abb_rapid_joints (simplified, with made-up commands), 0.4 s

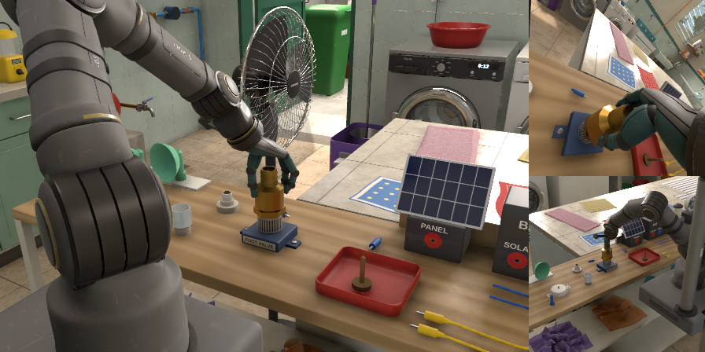R joints -65 38 -52 110 -1 23 59, 512 93 107, -1 2 -100, 84 -55 -2, 46, tips 12 9 105, 18 69 105, 3 68 105. Torso joints 574. Base. Camera -226 -348 494, 79 48 -39, 51 -86 -2
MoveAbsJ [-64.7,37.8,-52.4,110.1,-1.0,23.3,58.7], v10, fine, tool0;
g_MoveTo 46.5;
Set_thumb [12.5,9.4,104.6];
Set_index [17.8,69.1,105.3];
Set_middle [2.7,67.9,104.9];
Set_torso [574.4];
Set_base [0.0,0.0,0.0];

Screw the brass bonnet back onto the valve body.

MoveAbsJ [-59.6,60.9,-57.9,78.6,13.4,71.9,100.4], v400, fine, tool0;
g_MoveTo 31.7;
Set_thumb [17.5,49.7,91.6];
Set_index [16.9,43.5,99.5];
Set_middle [3.3,53.6,101.2];
Set_base [0.1,0.1,0.0];
